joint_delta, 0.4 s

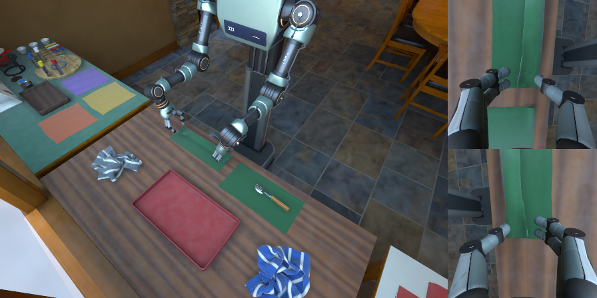R joints 20 -1 74 20 -103 6, 488 -149 852, -16 35 -92, 98 -1 -17, 40, tips 0 -29 145, 12 28 147, -12 28 147. L joints 21 -2 73 19 -103 5, 491 143 853, -17 -34 -92, -98 1 18, 40, tips 0 29 146, 12 -28 147, -12 -28 147. Torso joints 821. Base. Camera 1008 561 1724, -49 -38 -78, -61 79 0

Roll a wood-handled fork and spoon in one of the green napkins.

R488500517500494502501t500500500i500500500m500500500 L490500514500496501499t500499500i500500500m500501500 B504500500
